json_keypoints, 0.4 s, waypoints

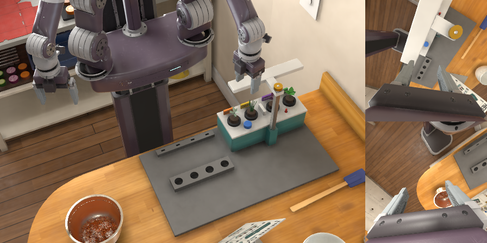R 182 -334 371, 0 -1 -100, 42 91 0, 94. L 355 242 350, -1 1 -100, 97 25 -1, 60. Base. Camera 1324 -329 1519, -60 21 -77, 38 92 -5
{"right": {"points": [182.1, -333.2, 491.0, 158.4, -385.6, 371.3, 206.1, -282.1, 370.7]}, "left": {"points": [356.0, 240.9, 470.1, 393.5, 251.8, 349.8, 315.9, 231.8, 350.5]}, "base": [0.0, 0.0, 0.000]}

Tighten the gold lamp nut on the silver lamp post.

{"right": {"points": [182.0, -333.7, 490.9, 158.2, -385.9, 371.1, 205.9, -282.3, 370.8]}, "left": {"points": [329.4, 149.0, 469.5, 364.7, 165.1, 349.0, 292.2, 131.0, 349.9]}}
